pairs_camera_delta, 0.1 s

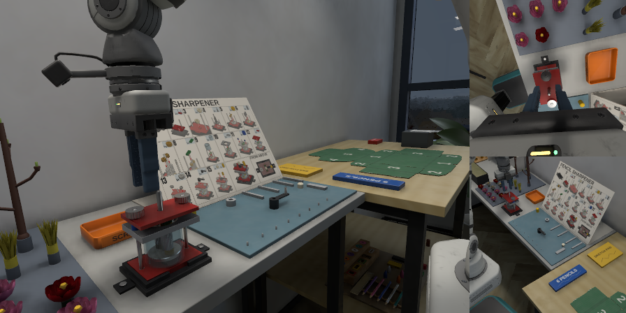R -127 33 392, 4 98 18, -62 -12 78, 31. Camera 245, -5 -98 -19

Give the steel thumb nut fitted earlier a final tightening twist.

position x=+5 y=-3 z=+5 rotation rx=-0.8 ry=-18.2 rz=-3.5
